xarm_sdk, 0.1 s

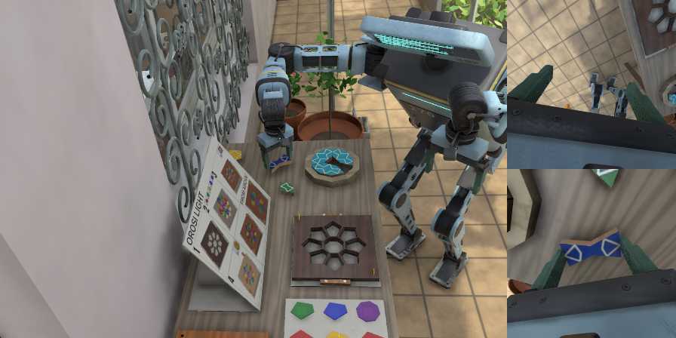R 538 -329 46, 0 -1 -100, 98 -19 0, 82. L 517 254 279, 0 0 -100, 0 -100 0, 110. Base. Camera 1395 616 1085, -48 -60 -64, -72 69 -11
right.set_servo_cartesian([538.3, -329.4, 46.2, 179.9, 0.6, 79.0])
right.set_gripper_position(631)
left.set_servo_cartesian([517.2, 254.3, 278.9, 180.0, 0.0, 0.0])
left.set_gripper_position(850)
base.move(0.0, 0.0, 0.0)

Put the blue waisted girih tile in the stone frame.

right.set_servo_cartesian([533.1, -321.9, 71.2, 179.9, 0.6, 71.5])
right.set_gripper_position(556)
left.set_servo_cartesian([517.0, 254.4, 279.1, 180.0, 0.0, 0.0])
base.move(-0.1, 0.0, 0.0)
